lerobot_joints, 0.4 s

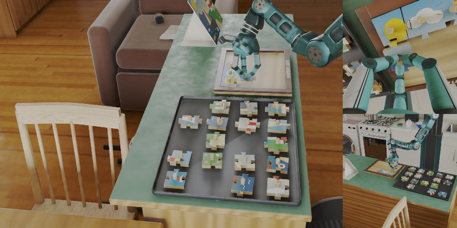R joints 51 27 86 41 -103 111, 417 -305 61, 0 0 -100, -85 -53 0, 7, tips 0 -12 152, 10 6 152, -11 6 151. Torso joints 674. Base. Camera 618 1096 879, 5 -82 -57, -100 0 -7
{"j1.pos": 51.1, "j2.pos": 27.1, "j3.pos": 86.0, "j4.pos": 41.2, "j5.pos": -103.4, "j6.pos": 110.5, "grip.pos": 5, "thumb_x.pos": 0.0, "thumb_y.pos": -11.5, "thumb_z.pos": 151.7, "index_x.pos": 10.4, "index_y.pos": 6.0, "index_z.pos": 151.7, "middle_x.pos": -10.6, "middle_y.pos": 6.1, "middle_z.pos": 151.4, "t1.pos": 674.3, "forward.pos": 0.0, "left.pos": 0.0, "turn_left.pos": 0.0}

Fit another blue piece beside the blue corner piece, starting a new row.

{"j1.pos": 51.0, "j2.pos": 27.1, "j3.pos": 85.4, "j4.pos": 40.9, "j5.pos": -102.8, "j6.pos": 109.8, "grip.pos": 0, "thumb_x.pos": 0.0, "thumb_y.pos": -4.7, "thumb_z.pos": 148.5, "index_x.pos": 0.8, "index_y.pos": 0.8, "index_z.pos": 146.6, "middle_x.pos": -1.5, "middle_y.pos": 0.6, "middle_z.pos": 146.3, "t1.pos": 674.3, "forward.pos": 0.0, "left.pos": 0.0, "turn_left.pos": 0.0}
